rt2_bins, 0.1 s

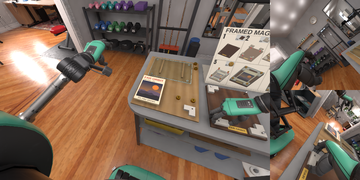R 443 -236 840, 0 -1 -100, -2 100 -1, 46, tips 15 15 124, 24 76 125, 7 77 125, -10 43 56, -22 42 50. L 524 319 1013, 66 13 -74, -74 -3 -67, 57, tips 15 -11 124, 24 -83 125, 6 -83 126, -10 -40 66, -22 -39 60. Base. Head 19 42. Camera 130 28 1296, 61 25 -75, 33 -94 -4

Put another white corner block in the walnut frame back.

0 128 128 128 128 128 128 171 128 128 128 128 128 128 128 128 128 128 128 128 128 128 128 128 128 128 128 128 128 104 128 128 128 128 128 128 128 128 128 128 128 128 128 128 128 128 128 128 128 128
